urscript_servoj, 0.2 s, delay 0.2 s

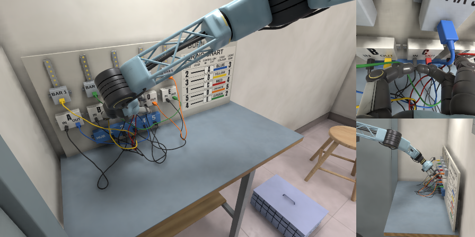R joints 3 99 66 86 28 -71 7, 823 440 157, 76 3 -65, 14 -98 12, 3, tips 0 -15 158, 30 97 175, 0 11 160, -30 98 174. Torso joints 773. Camera 147 393 505, 83 -22 -51, -27 -96 -3
servoj([0.0440, 1.7351, 1.1472, 1.4997, 0.4898, -1.2352, 0.1215])
rq_move(249)
set_thumb([0.000, -0.015, 0.158])
set_index([0.030, 0.097, 0.175])
set_middle([0.000, 0.011, 0.160])
set_ring([-0.030, 0.098, 0.174])
set_torso([0.773])

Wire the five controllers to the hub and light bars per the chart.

servoj([0.0425, 1.7357, 1.1461, 1.4992, 0.4867, -1.2346, 0.1269])
rq_move(251)
set_thumb([0.000, -0.019, 0.157])
set_index([0.030, 0.116, 0.164])
set_middle([0.000, 0.016, 0.160])
set_ring([-0.030, 0.117, 0.163])
